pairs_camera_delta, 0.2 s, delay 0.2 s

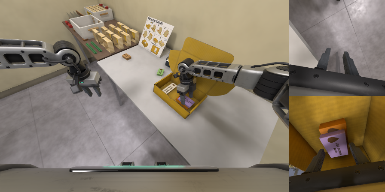R 257 19 589, 27 78 56, 76 -53 37, 66. L -241 -11 476, 0 58 81, -100 0 0, 34. Base. Head 0 54. Camera 541, 0 -58 -81

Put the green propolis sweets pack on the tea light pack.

R: position x=-8 y=-29 z=-53 rotation rx=+1.6 ry=-1.6 rz=+1.2 | base forward=+0 left=+0 turn_left=+0.0
